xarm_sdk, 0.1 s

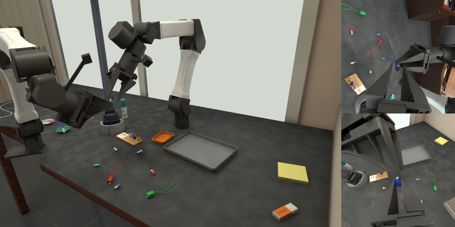R 282 9 221, -29 74 -60, 90 42 9, 13. L 278 32 244, 38 -56 -74, 3 -79 62, 27. Camera 947 42 444, -90 21 -38, 25 97 -5
right.set_servo_cartesian([282.0, 9.1, 221.4, 171.8, -52.6, 121.7])
right.set_gripper_position(147)
left.set_servo_cartesian([278.1, 32.4, 243.9, 140.1, -16.3, 15.2])
left.set_gripper_position(303)

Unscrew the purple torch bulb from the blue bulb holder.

right.set_servo_cartesian([282.1, 9.1, 221.4, 171.7, -52.6, 121.7])
right.set_gripper_position(34)
left.set_servo_cartesian([277.1, 31.5, 243.7, 140.0, -16.0, 14.9])
left.set_gripper_position(254)
